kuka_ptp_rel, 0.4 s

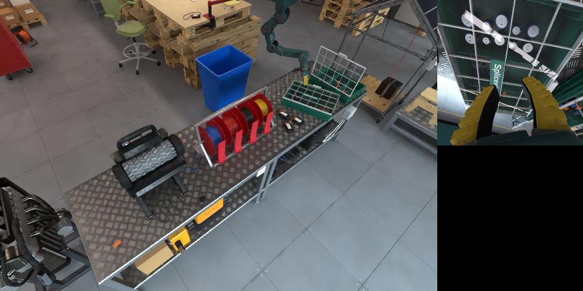R joints -26 -38 51 83 -2 -75 -21, 343 91 198, 33 13 -93, -70 70 -15, 41. Torso joints 518. Base. Camera 1233 -1569 1492, -49 37 -79, 61 80 0

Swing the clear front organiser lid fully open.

PTP_REL {A1 -9.71, A2 -2.39, A3 -2.65, A4 1.77, A5 -5.67, A6 9.06, A7 -3.98}
GRIP(40.2)
